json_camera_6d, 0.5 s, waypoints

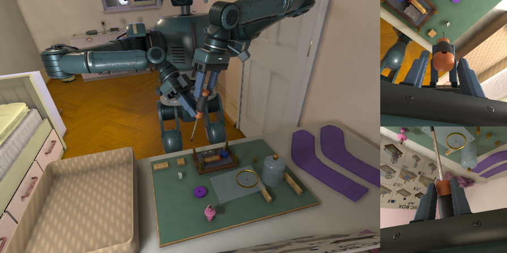R 16 -49 671, 59 81 -1, 48 -34 81, 23. L 41 -103 634, -21 86 47, -66 22 -71, 45. Base. Camera 590, -7 -84 -55
{"right": {"position": [0.016, -0.049, 0.671], "rotation": [-0.651, 0.484, 0.585, 0.479, -0.336, 0.811], "gripper": 0.023}, "left": {"position": [0.041, -0.103, 0.634], "rotation": [0.718, 0.464, -0.520, -0.662, 0.224, -0.715], "gripper": 0.045}, "base": [0.000, 0.000, 0.000]}

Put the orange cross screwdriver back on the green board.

{"right": {"position": [0.037, -0.032, 0.653], "rotation": [-0.634, 0.323, 0.702, 0.624, -0.322, 0.712], "gripper": 0.013}, "left": {"position": [0.110, -0.113, 0.632], "rotation": [0.605, 0.406, -0.684, -0.783, 0.153, -0.602], "gripper": 0.045}, "base": [0.000, 0.000, 0.000]}
